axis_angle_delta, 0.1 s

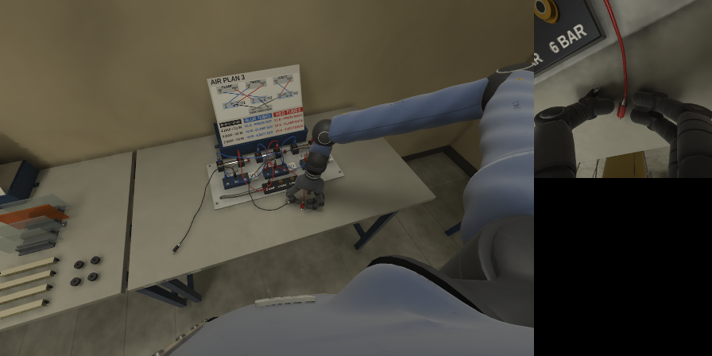R 541 -312 -6, -11 12 -99, -46 -89 -6, 24, tips 0 -24 159, 15 23 160, -15 22 160. Base. Head -16 53. Camera 127 -29 830, 57 -17 -80, -28 -96 0

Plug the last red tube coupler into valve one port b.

position: 0.0 0.0 0.0; gripper: 2.4; thumb: 0.0 -0.1 -0.1; index: 0.0 0.0 0.1; middle: 0.0 0.1 0.0
base: 0.0 0.0 0.0
head: 0.1 0.0
